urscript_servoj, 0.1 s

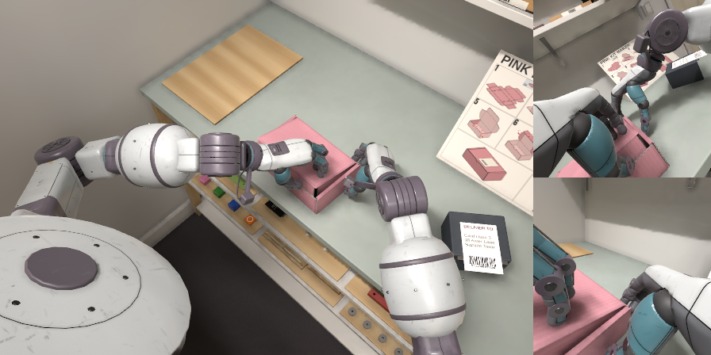R joints 78 26 -47 104 48 -61 37, 768 88 849, -4 46 -89, 90 40 17, 70, tips 21 12 153, 30 103 155, 6 103 154. L joints 67 55 -38 136 32 -66 44, 654 144 903, 32 -14 -94, -88 33 -35, 39, tips 22 -29 153, 30 -89 154, 5 -90 154. Torso joints 352. Base. Camera 209 -253 1780, 36 44 -82, 71 -70 -7
servoj([1.3563, 0.4477, -0.8189, 1.8113, 0.8442, -1.0709, 0.6521]) # right
rq_move(105) # right
set_thumb([0.021, 0.012, 0.153]) # right
set_index([0.030, 0.103, 0.155]) # right
set_middle([0.006, 0.103, 0.154]) # right
servoj([1.1608, 0.9633, -0.6707, 2.3728, 0.5665, -1.1586, 0.7625]) # left
rq_move(171) # left
set_thumb([0.022, -0.029, 0.153]) # left
set_index([0.030, -0.089, 0.154]) # left
set_middle([0.005, -0.090, 0.154]) # left
set_torso([0.352])
set_base([0.000, 0.000, 0.0000])

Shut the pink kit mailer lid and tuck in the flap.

servoj([1.3563, 0.4477, -0.8188, 1.8105, 0.8449, -1.0703, 0.6513]) # right
rq_move(104) # right
set_thumb([0.021, 0.013, 0.153]) # right
set_index([0.029, 0.103, 0.155]) # right
servoj([1.2254, 0.9175, -0.6974, 2.3787, 0.6175, -1.3550, 0.8024]) # left
rq_move(160) # left
set_thumb([0.021, -0.025, 0.154]) # left
set_index([0.030, -0.091, 0.155]) # left
set_middle([0.005, -0.091, 0.154]) # left
